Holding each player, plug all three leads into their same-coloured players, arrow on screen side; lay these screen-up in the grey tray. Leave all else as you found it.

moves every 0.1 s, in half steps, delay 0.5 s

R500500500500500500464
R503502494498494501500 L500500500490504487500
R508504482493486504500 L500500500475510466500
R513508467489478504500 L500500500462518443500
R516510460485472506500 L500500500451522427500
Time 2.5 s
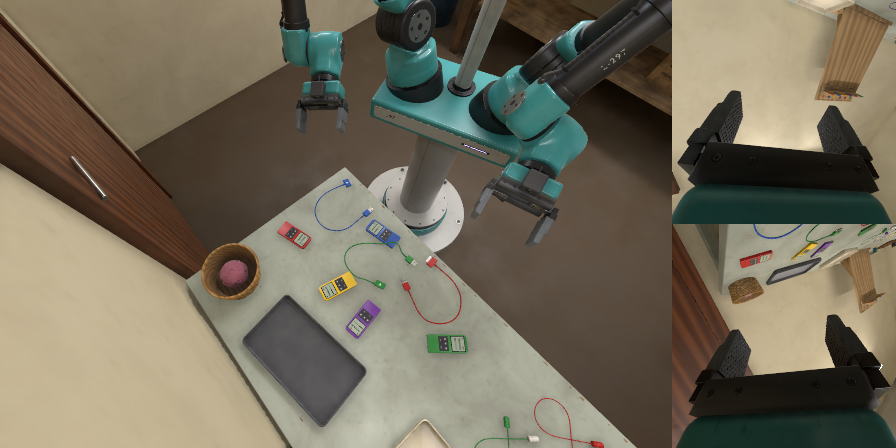C564 R487659391488543410595479477094 L572637311445526420583500444094

R519510457483470507500 L500500500444524419500
R519508457483470507500 L500500500444526419500
R520508458482468506500 L500500500446526418500
R518510459482468506500 L500500500443526417500
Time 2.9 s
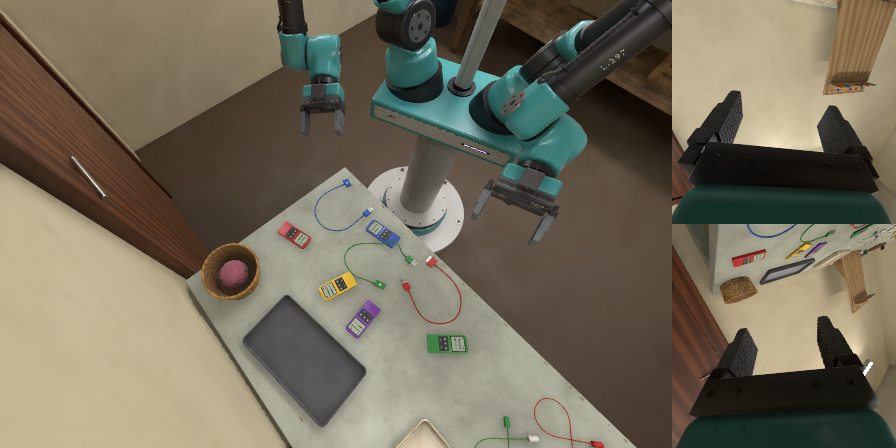C564 R488660388494539408597480485071 L572637311446525420578479441094

R516510460483468507500 L500500500443526417500
R519508461483468507500 L500502500443526417500
R517508462483470507500 L500500500443526417500
R516510463484470509500 L500500500443524417500
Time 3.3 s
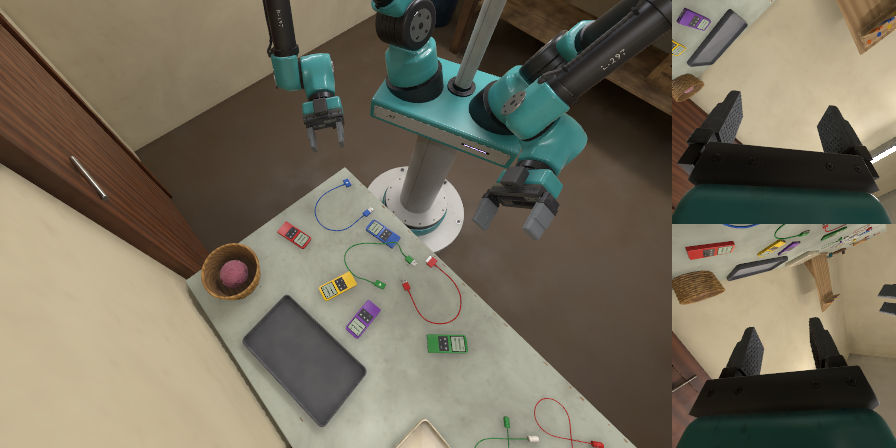C564 R492662379513528405598485509058 L572637311445525420534420451094

R518510464484468509500 L500500500443524417500
R517510465484468509500 L500500500446526418500
R517508465484468509500 L500500500445526416500
R517510465484468509500 L500500500442526416500
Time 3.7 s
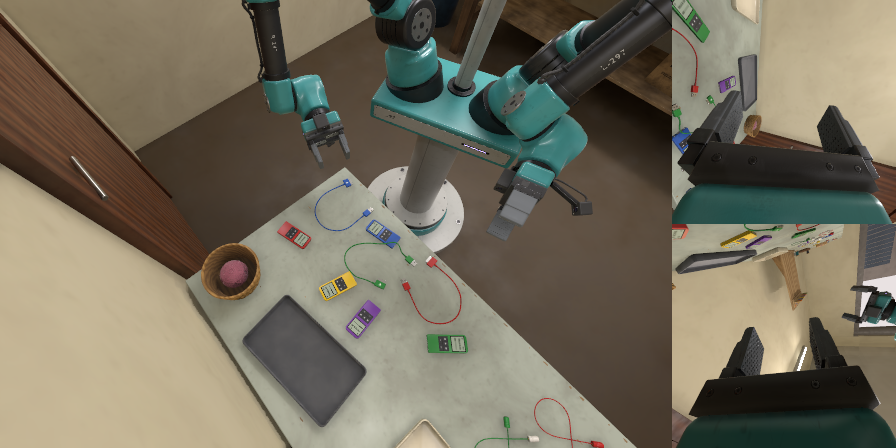C564 R496664370535517408594492534058 L572637311445525420471405490094

R518510467484470509500 L500500500444526419500
R518510467485468511500 L500500500452522429500
R516510468486468512500 L501502497461518441478
R515512466486468512500 L498514489481514460500
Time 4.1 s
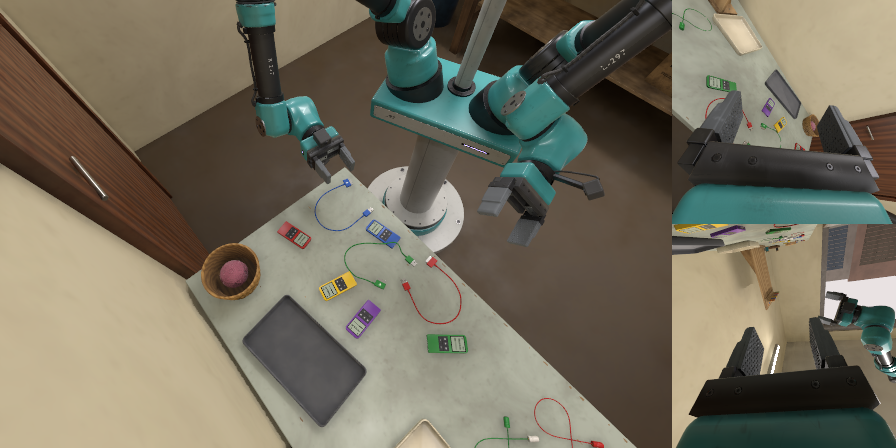C564 R500666362555510417583504556058 L572637311445526420424445534094

R515512466486466512500 L499528478502510476500
R516512468488466511500 L496542465514512480500
R516512468489466513500 L497552458518514476500
R515514466488466516500 L496556454520516475500
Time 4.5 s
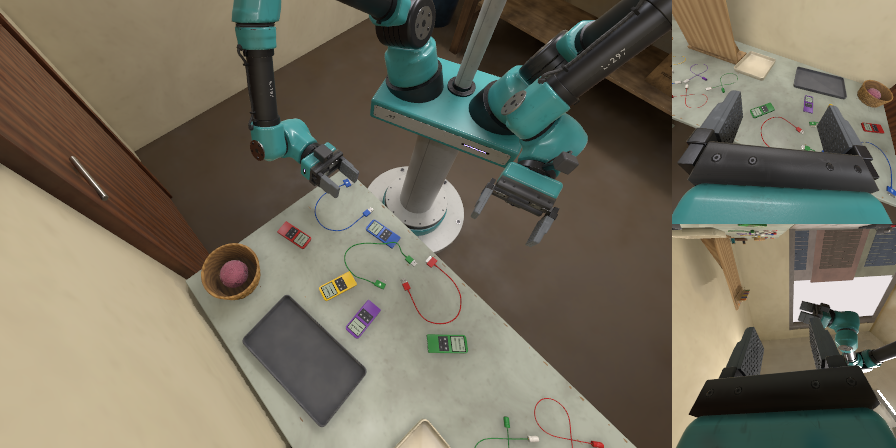C564 R504668355573506432566517573058 L572637311445526420419509558094

R515512466488468516500 L497556455520518475500
R514514469490468515500 L497556455521520476500
R514514469491468517500 L497556455521522476500
R513514467492468518500 L497556455519522477500
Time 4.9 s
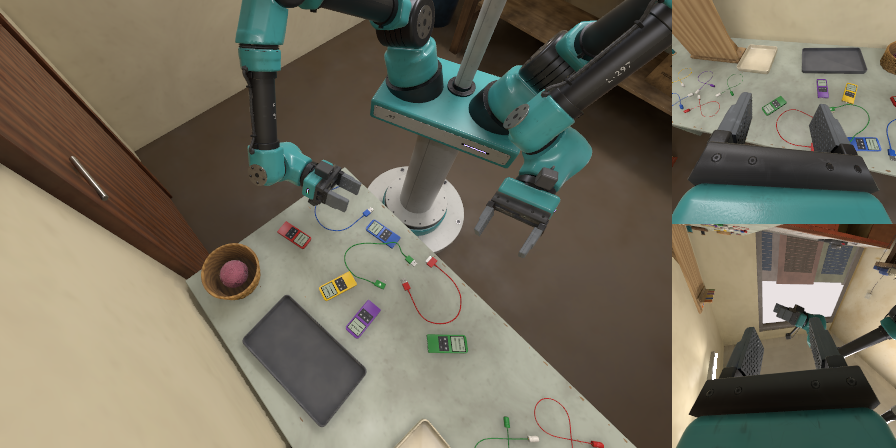C564 R507671348587508452544530585058 L571644306444538426429524566072

R513514467494466517500 L498554457519522477500
R513516467494468517500 L498554457520524479500
R512516465495468519500 L497556455518524480500
R512514465496468521500 L498556457518526480500
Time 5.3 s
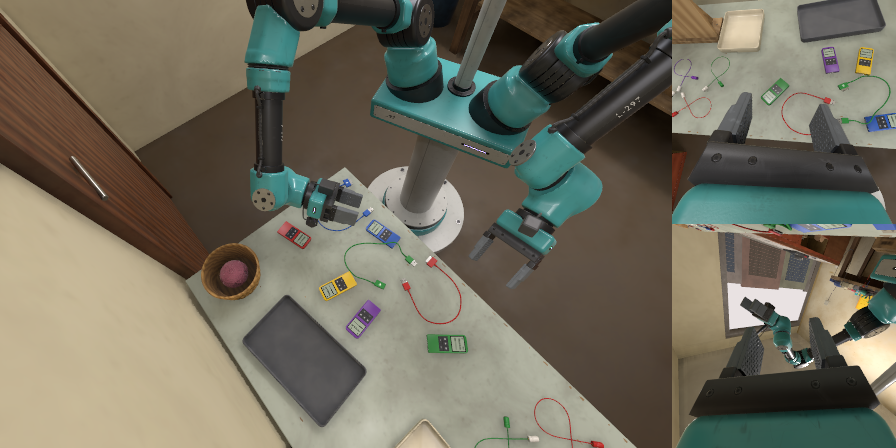C564 R510674341595516474518541590058 L570657296444559442444525579072

R510516466496470521500 L501554458518526483500
R510516466497470523500 L500554456518526483500
R512516465497470523500 L498554457518526483500
R511516463498470524500 L498554457519528485500
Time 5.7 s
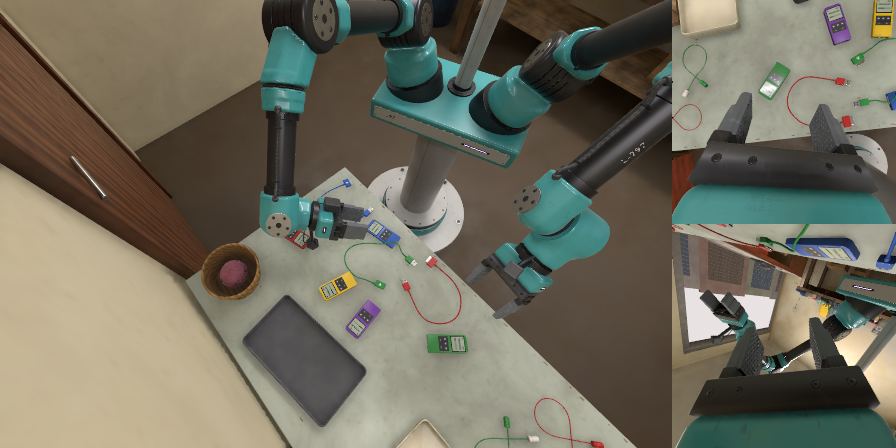C564 R513677334596528497490546588058 L569668286446575462464520591072

R509516464499472526500 L498552457517526486500
R510516462500472528500 L498538469512520489500
R510516462500474528500 L498518485506510494500
R509518460500476528500 L500508493502504499500
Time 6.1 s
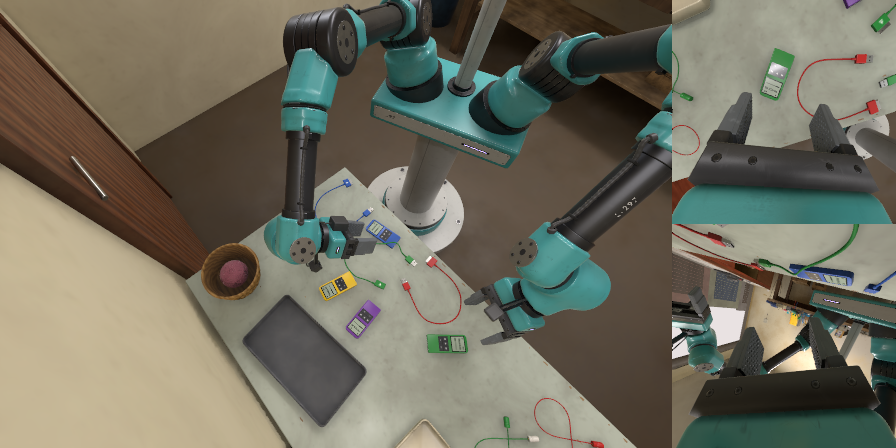C564 R515680326588543518462544581058 L569681277451586483485511598072

R509518460501476530500
R509518460502478531500
R508518458500480532500
R509518456498482533500
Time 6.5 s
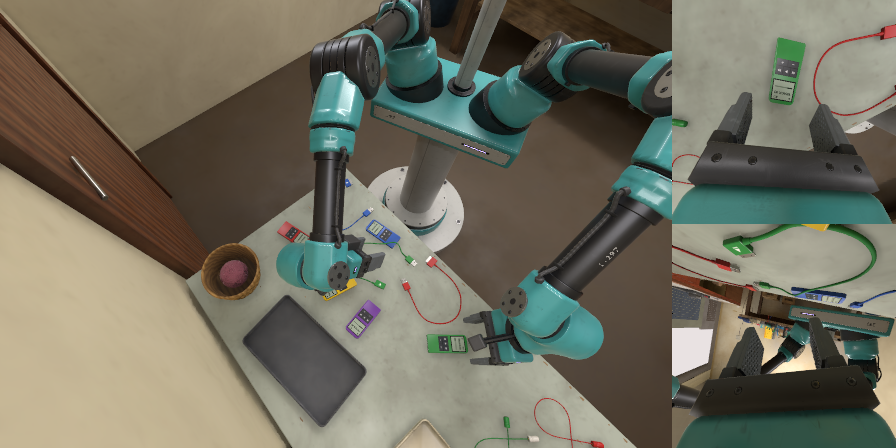C564 R517684318572559535438534570058 L569690270458591501503500600072

R510516457498484533500
R505512469498490524500
R503508482499494514500
hold
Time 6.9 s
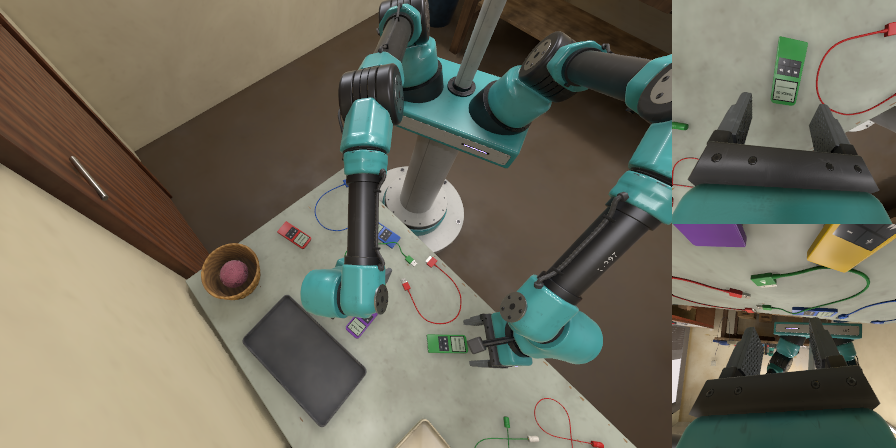C564 R519688309550573547421518558058 L569690269458591502504500600072

hold
hold
hold
hold
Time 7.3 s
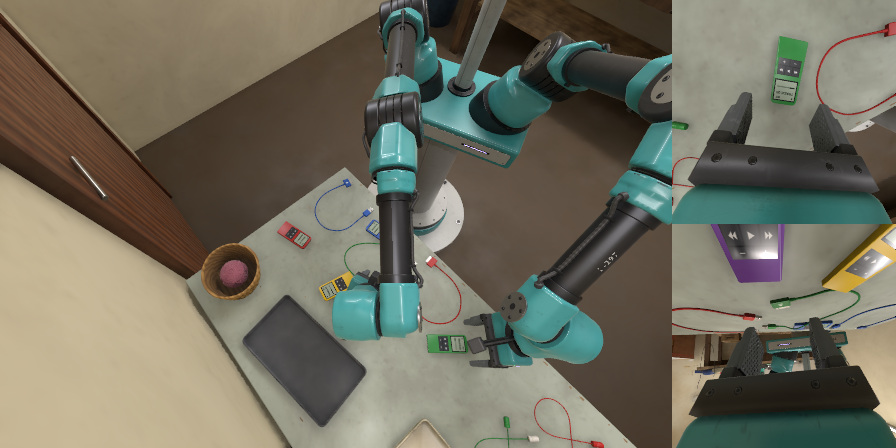C564 R520690302530582550413501550058 L569690269458591502503500600072

R506508510502498499478 L485516502500500500478
R512518525502496499500 L471532503
R516526532500496500500 L471538503
R516528532498496501500 L480534502
R513526522 L487528501
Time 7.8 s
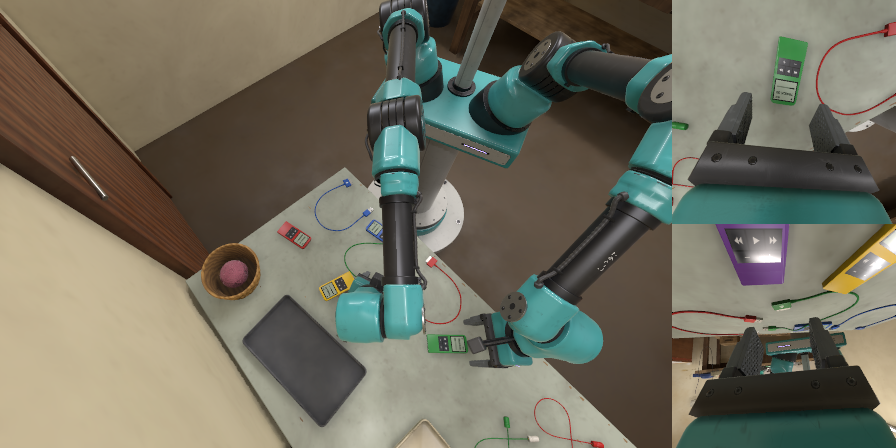C564 R520691301528582550413500549058 L569690269458591502503500600072

R507520512 L493522500
R503518505 L497514499
R500518500 L498508501
R500514500
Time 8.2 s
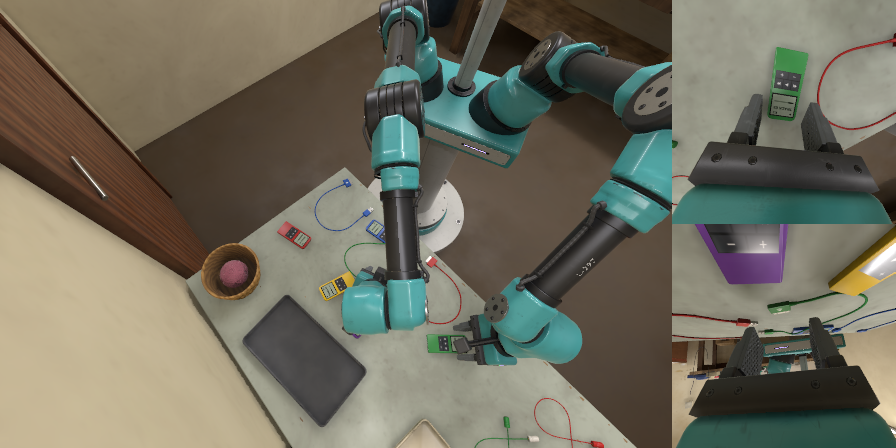C564 R523695307527582551412500547058 L564697270458591502504500600050

R500506500
R500504500
hold
hold
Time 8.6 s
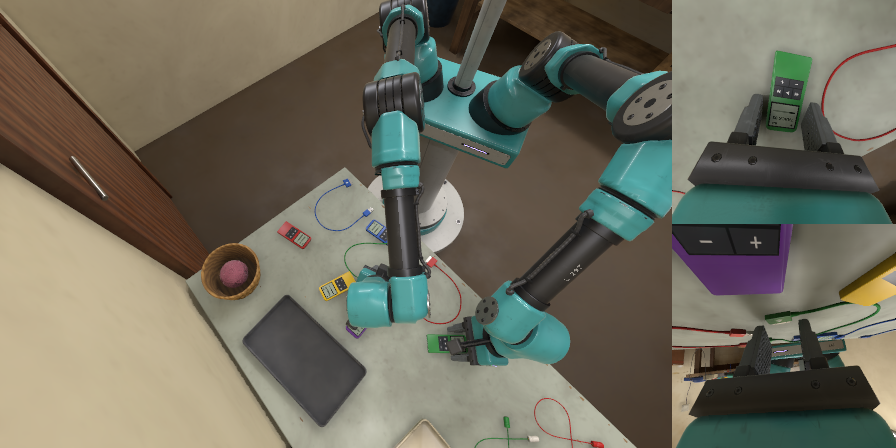C564 R524700309526582551411500546036 L562701269458591502503500600050

R498502497500500500496
R497500495
R495498496
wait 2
R502500499500500500483 L500502500501500502479
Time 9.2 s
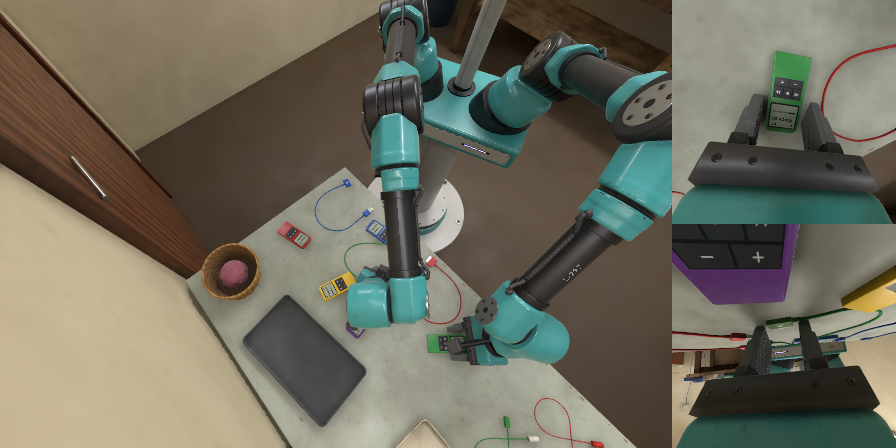C564 R524700309527582551411500546035 L562701270458591502504500600050

hold
L499502498500500500500
L500502500
hold
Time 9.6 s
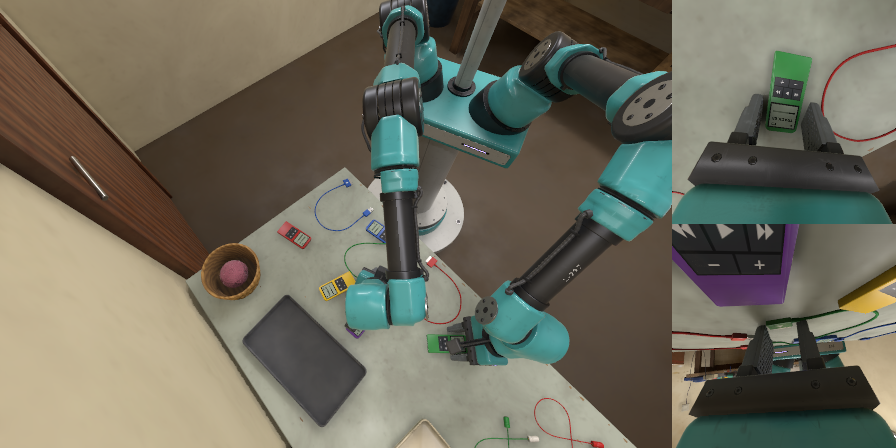C564 R524700308527582551411500546032 L562701270458591502504500600050

hold
R500474500
R500444500500502500500 L500496500
R503422501500514500500 L500474500
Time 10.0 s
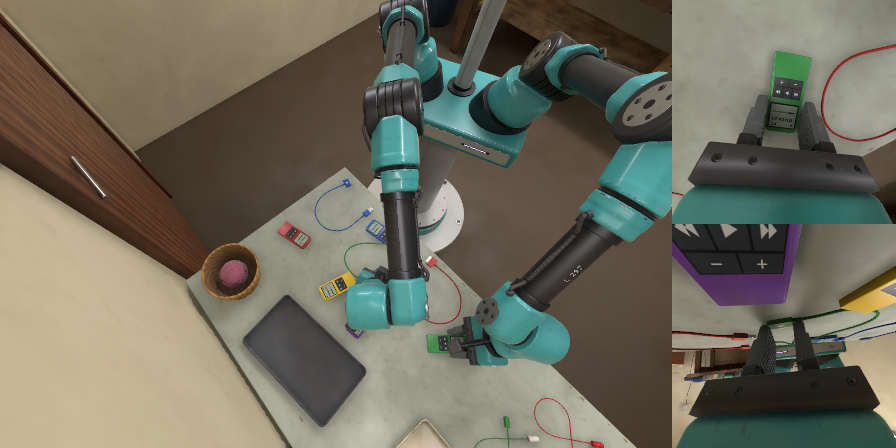C564 R524700308527582551411500546025 L562701270457590502504499600039

R505414501500528500500 L499444503
R506412503500536500500 L498416513
R507414505500536500500 L497400527500498500500
R509412504500536500500 L494396541
R511414503500536500500 L491404552
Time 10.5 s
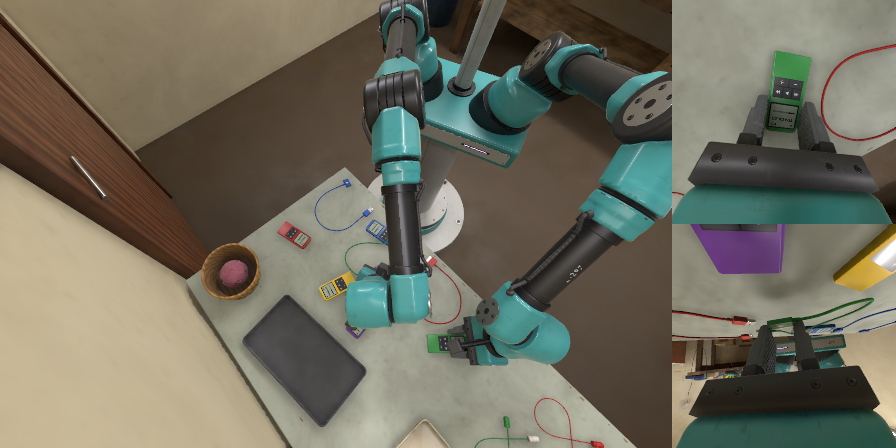C564 R524692308528582550412500548025 L562700270458591502504499600039

R507414505500536500500 L492406558500498500500
R506412506499538498500 L493404560
R505414504499538498500 L492406558
R502414503500536500500 L492408558
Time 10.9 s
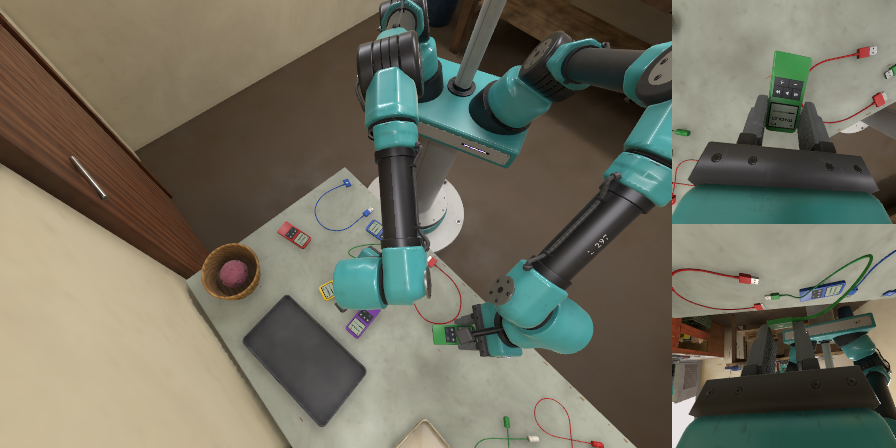C564 R526673309539582542427500569025 L562682274458591501503500600039

R499414505500536500500 L492406558500498500500
R494412506500536500500 L491404561
R493414504499536498500 L490408559501498502500
R496414505499536498500 L489406557
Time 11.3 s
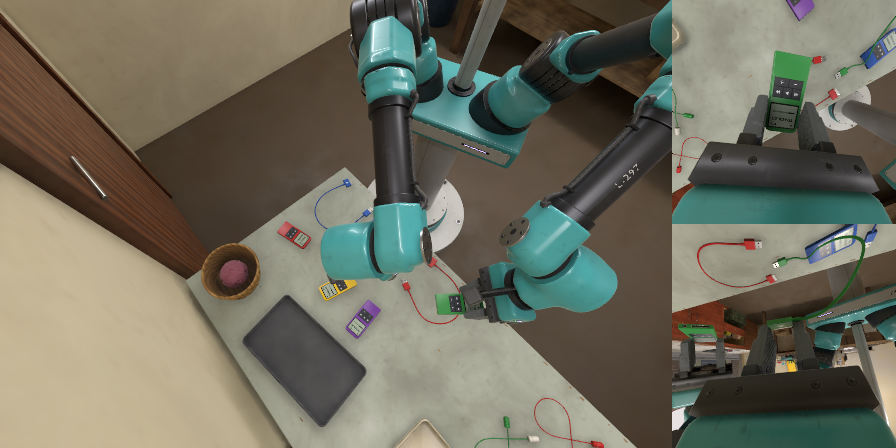C564 R527654310549582529450500586025 L560661286458591501501500600039

R505418504500534500500 L478412554502498499500
R519428505500530500500 L465424548
R524456502500518500500 L465456527
R522486501 L475484510
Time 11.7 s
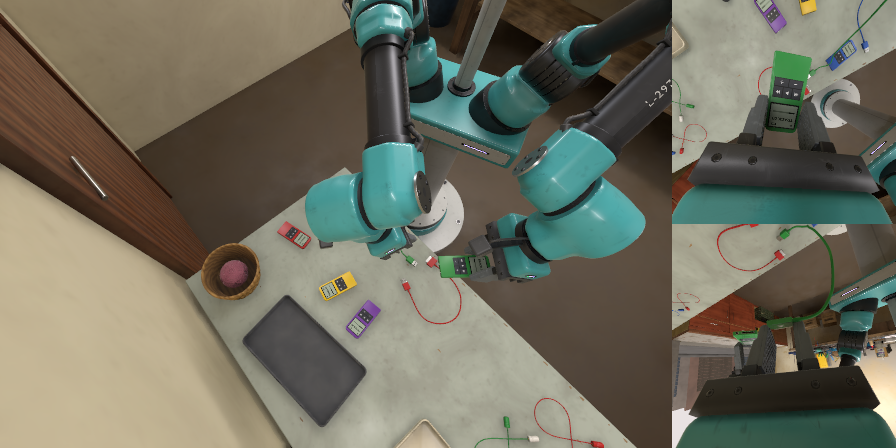C564 R527636310555582515475500597025 L558641299458591500500500600039

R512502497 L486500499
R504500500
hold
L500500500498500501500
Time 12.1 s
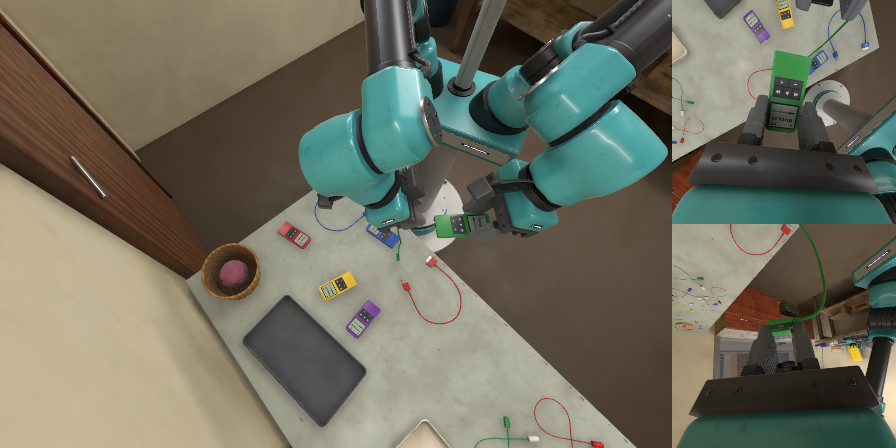C564 R529619312557582501498500600025 L553623310458591500499500600039

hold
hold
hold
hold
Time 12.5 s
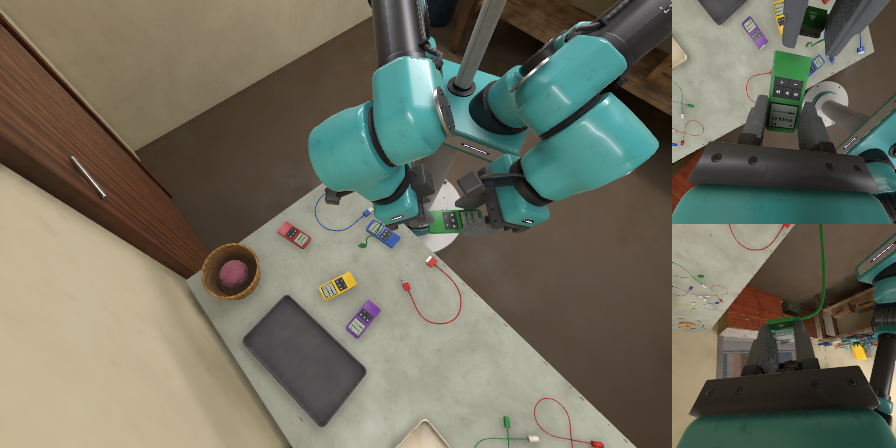C564 R531619312557582501499500600025 L550623310458591500499500600039

hold
hold
hold
hold
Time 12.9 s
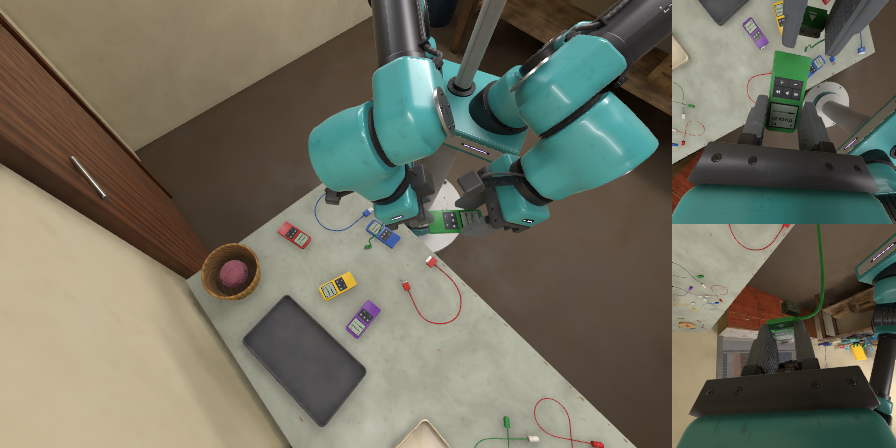C564 R531619311557582501499500600025 L550623310458591499499500600039

hold
hold
hold
hold
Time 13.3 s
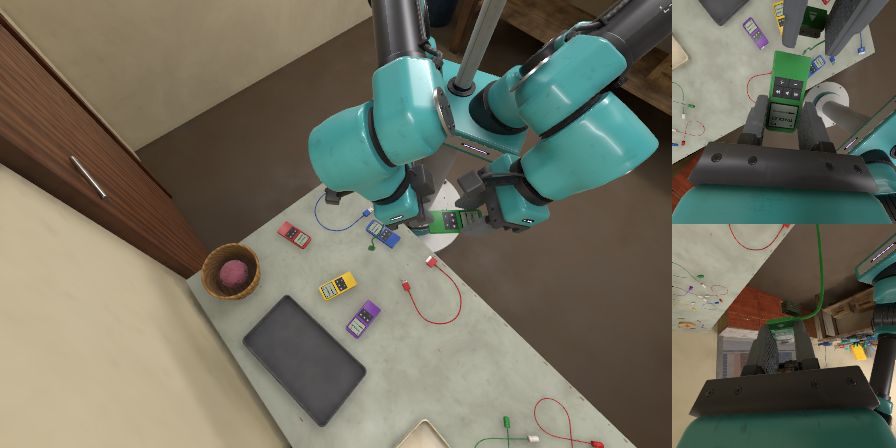C564 R531619311557582501499500600025 L550623310458591499499500600039

hold
hold
hold
hold
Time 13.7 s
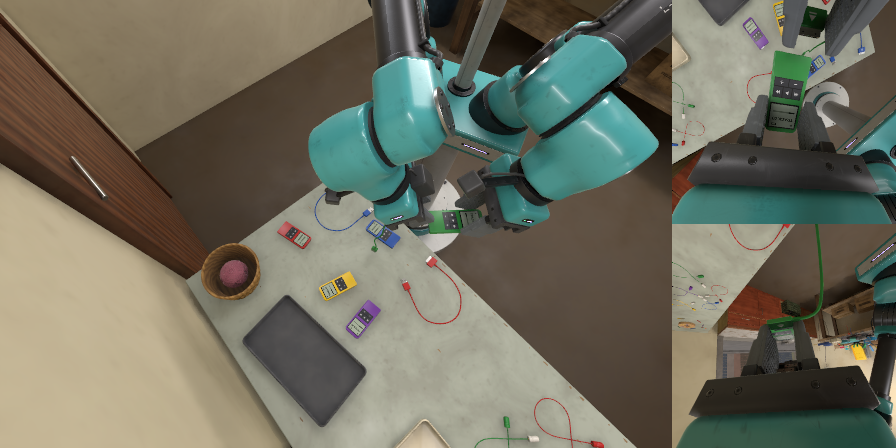C564 R531619311557582501499500600025 L550623310458591499499500600039

hold
hold
hold
hold
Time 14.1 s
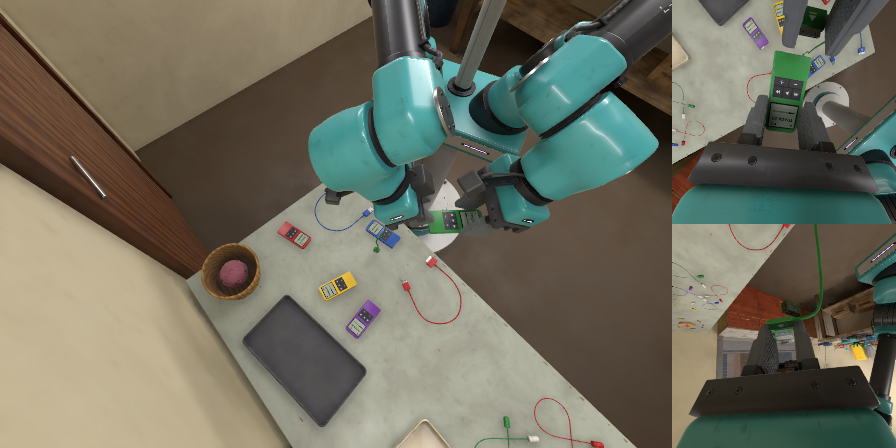C564 R531619311557582501499500600025 L550623310458591499499500600039

hold
hold
hold
hold
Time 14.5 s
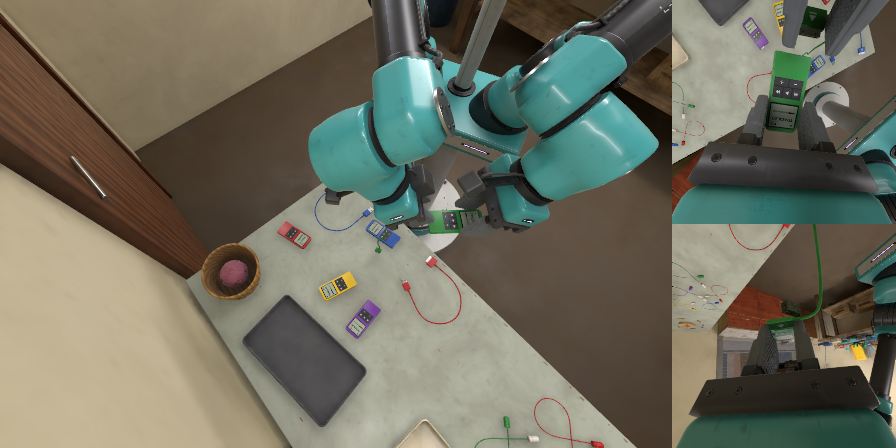C564 R531619311557582501499500600025 L550623310458591499499500600039

hold
hold
hold
hold
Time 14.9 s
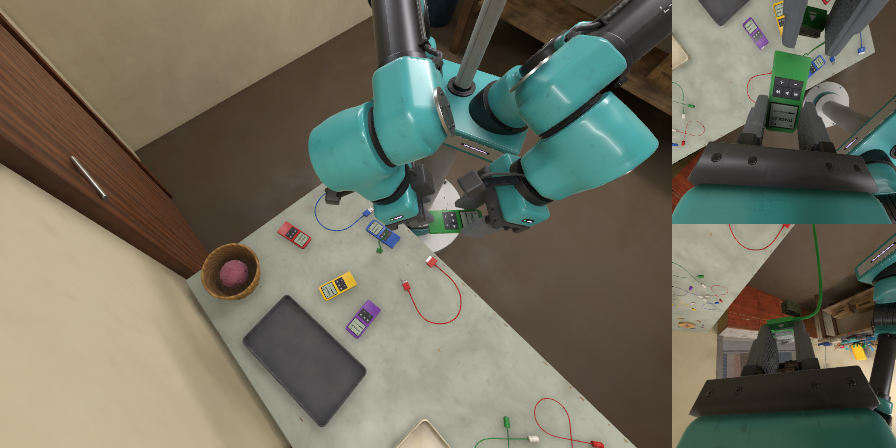C564 R531619311557582501499500600025 L550623310458591499499500600039

hold
hold
hold
hold
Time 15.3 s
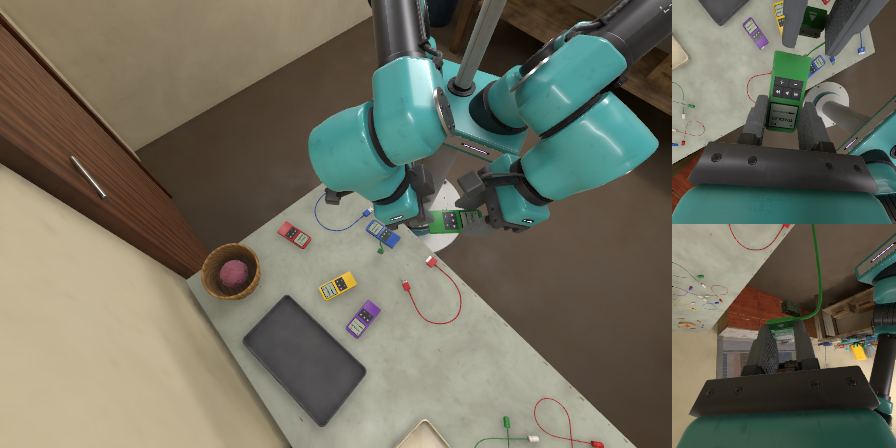C564 R531619311557582501499500600025 L550623310458591499499500600039

hold
hold
hold
hold
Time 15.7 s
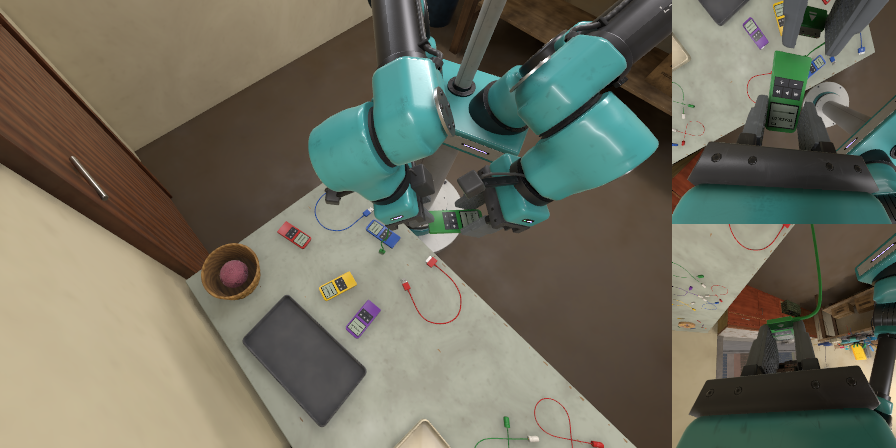C564 R531619311557582501499500600025 L550623310458591499499500600039

hold
hold
hold
hold
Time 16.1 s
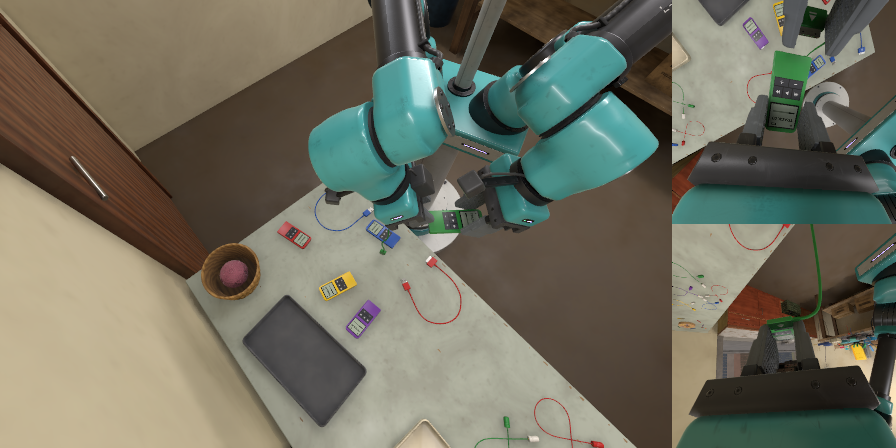C564 R531619311557582501499500600025 L550623310458591499499500600039

hold
R481516511500504500500
R459534521499506503500
R442550531500506504500
R432560537501508506500
R424564540501510506500
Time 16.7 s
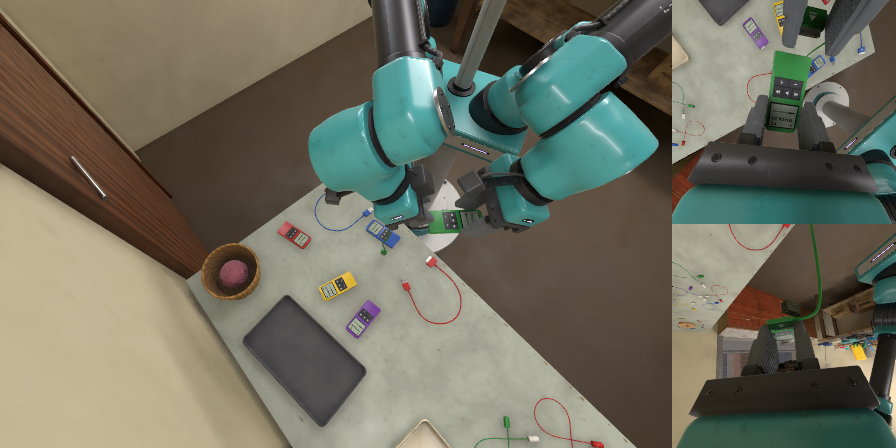C564 R531619311557582501499500600025 L550623310458591499499500600039

R424564540501510506500
R425566539501508506500
R426566540501508506500
R435570535500508507500
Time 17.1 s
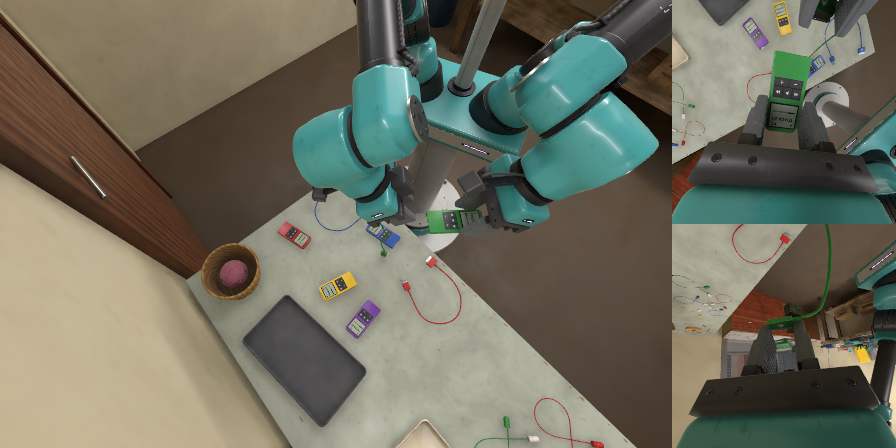C564 R524625315556583499502500600025 L550623310458591499499500600039

R448580526500510507500
R484588505501510506500
R521590485501510506500
R548586472501508506500 L499500505493496500500
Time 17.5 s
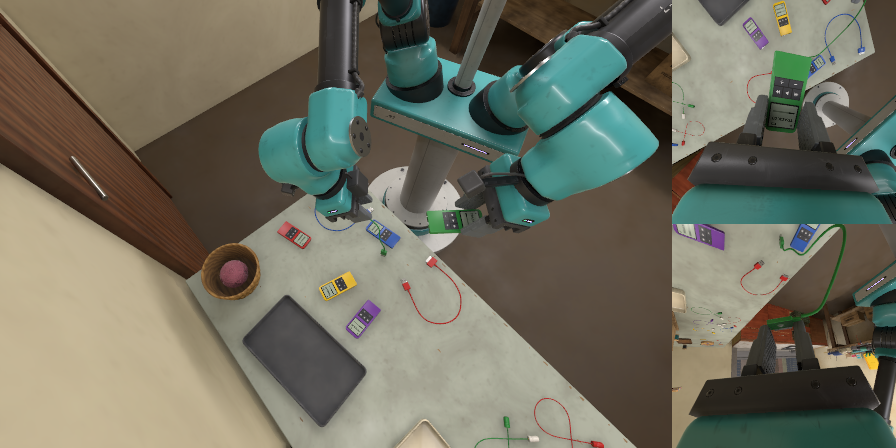C564 R508640324552585496509499600025 L550623310458591499499500600039

R556582465501508506500 L495500515486492499500
R560580463500510507500 L494500522477488497500
R558580464500510507500 L491500524473486497500
R559580466500510504500 L491500524473488497500
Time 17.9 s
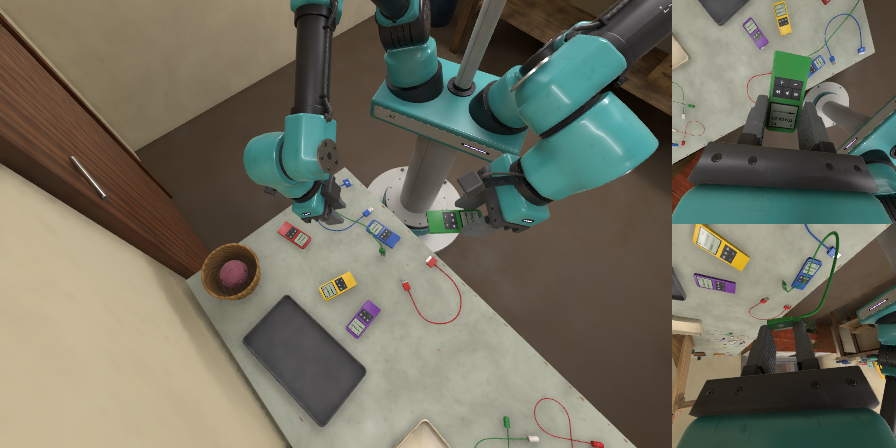C564 R498657329548587493516499599025 L550623310458591499499500600039

R557580467500510504500 L492502523476490498500
R546570471499508505500 L492500523478490499500
R535558477500506504500 L493500520480490498500
R521540488 L492498518480490498500
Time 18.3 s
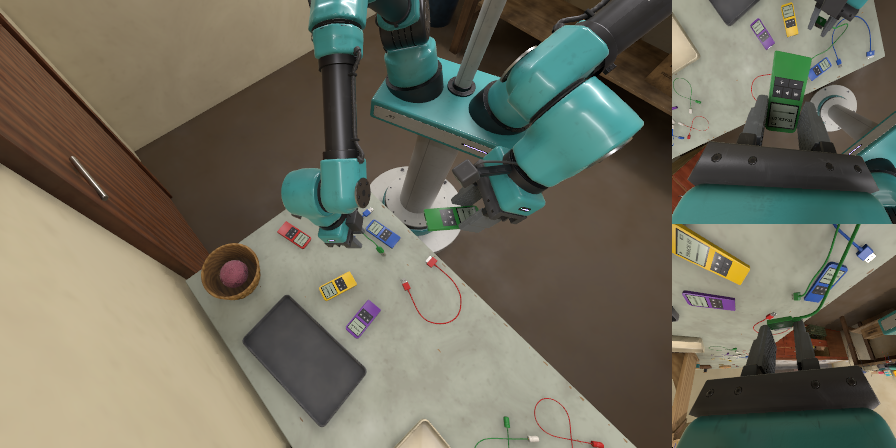C564 R509675322543590491523499597025 L550623313459591488494510599039

R510528494 L494498517480490498500
R503522498498500501500 L493500520478490499500
R502522499 L493500520478490499500
R500514500 L494500517484492500500
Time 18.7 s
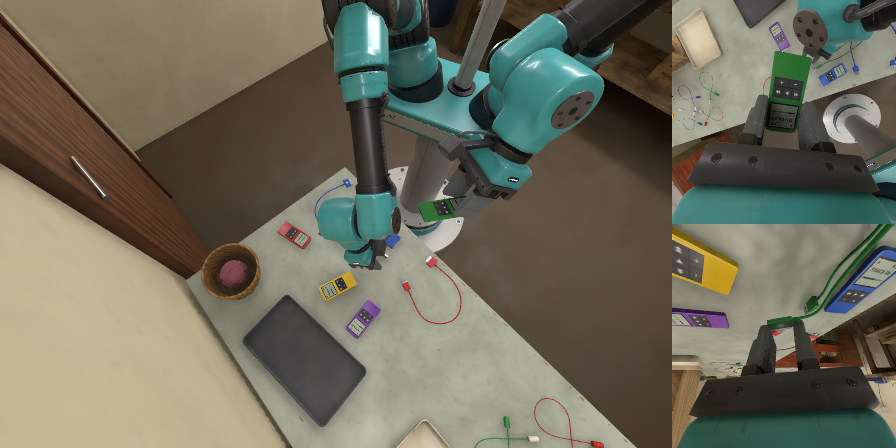C564 R520692315539591488529500596025 L548623318463588468486528595039

R500508500500500500510 L496500509491496501500
R500504500500500500509
hold
hold
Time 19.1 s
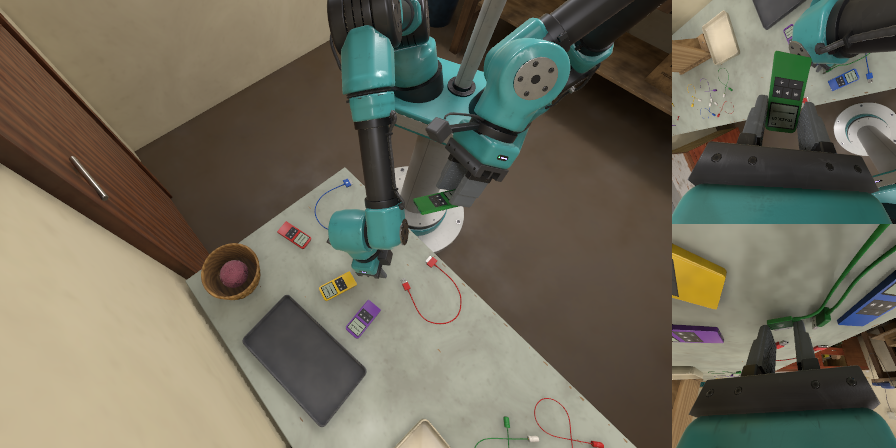C564 R523699313538592488531500595025 L546623322468582453480543588038

hold
hold
hold
hold
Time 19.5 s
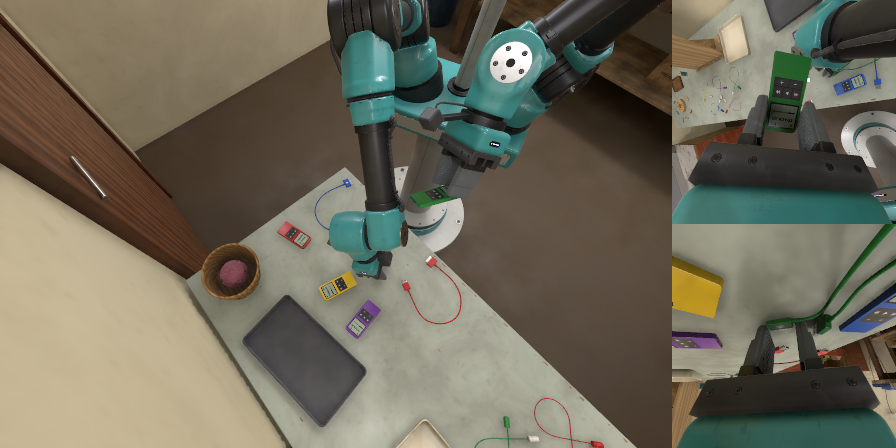C564 R523701314538592488531500595033 L546623324471578445477550583038

R500486500498500497524
R497470502498500492500
R489468504495500484500
R482474506493500476500
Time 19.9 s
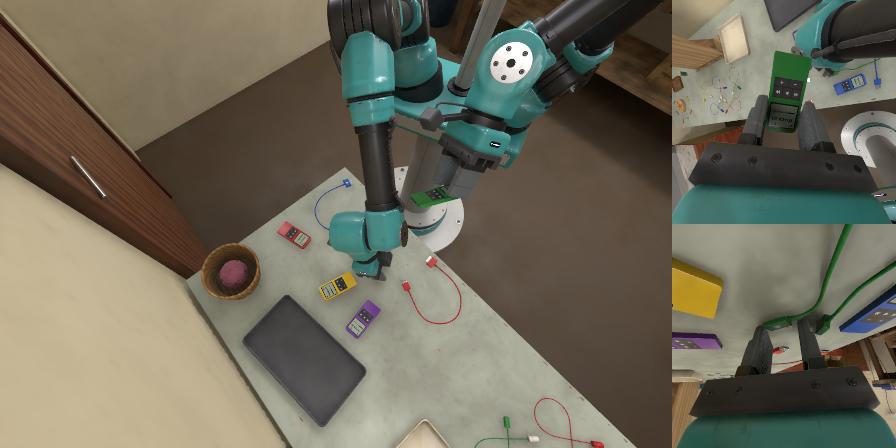C564 R523701313538592488531500595034 L546623324471578445477550583038

R476480507491500473500
R474482508491498473500
R470486508493498472500
R472486507494500473500
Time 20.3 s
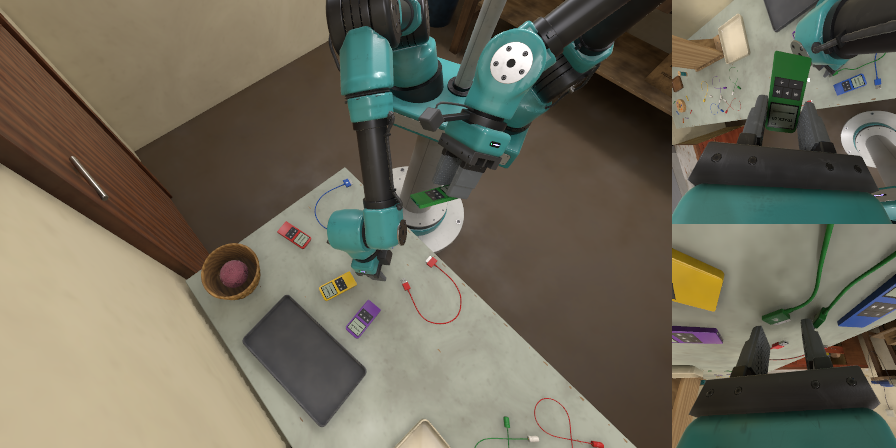C564 R523698314540591487531500595045 L546623324471578445477550583038

R481492507493500481500
R490494503496500489500
hold
hold
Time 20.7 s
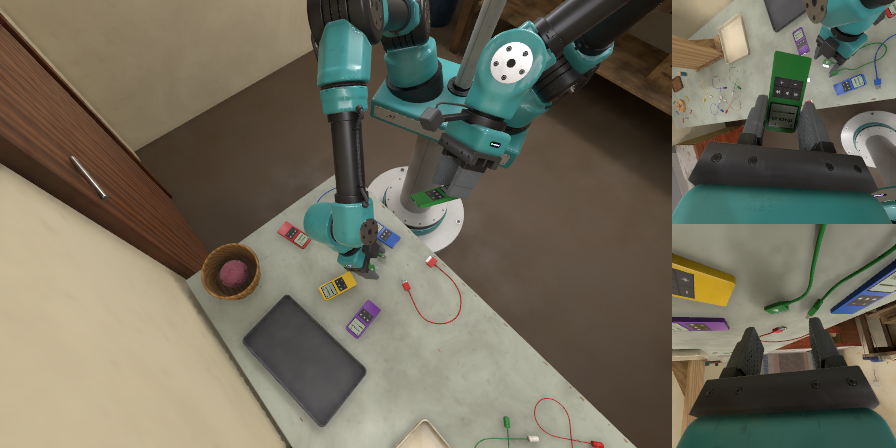C564 R519693315556581482530500595058 L546623324470578445477550583038

hold
hold
hold
hold
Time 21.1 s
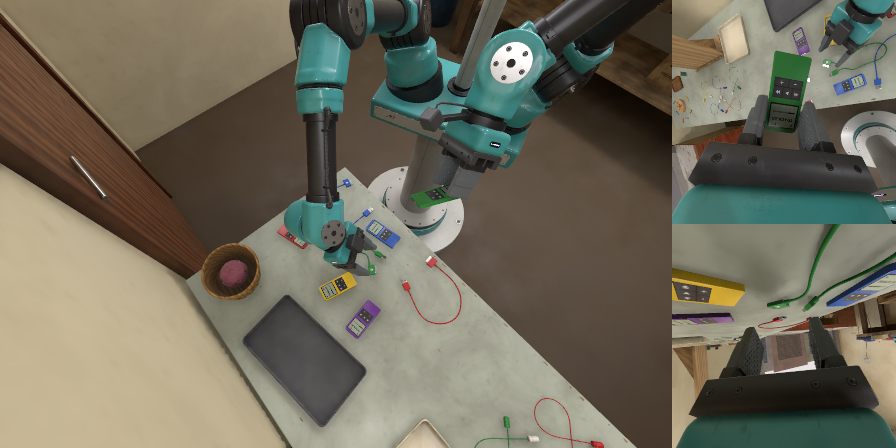C564 R514691316567571478530500595058 L546623324471578445477550583038

hold
hold
hold
hold
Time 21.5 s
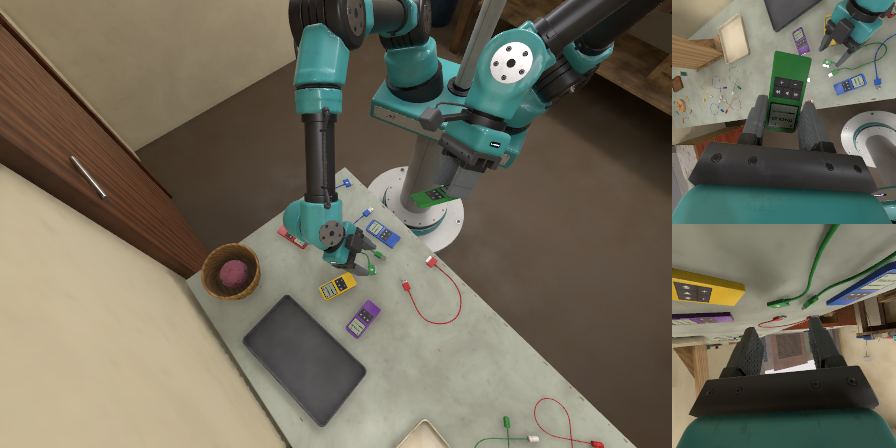C564 R514691316567571479530500595058 L546623324471578445477550583038

hold
R500488500500496500500
R500476500500490500500
R498480497500480500500
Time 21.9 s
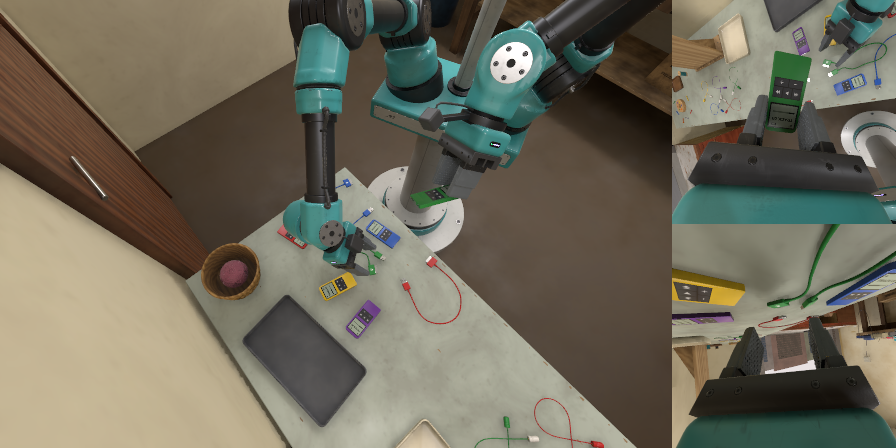C564 R514691316567571479530500595058 L546623324471578445477550583038

R496496493500472500500
R497506490500468500500 L499500498
R495512491500468500500
R495514491500470500500
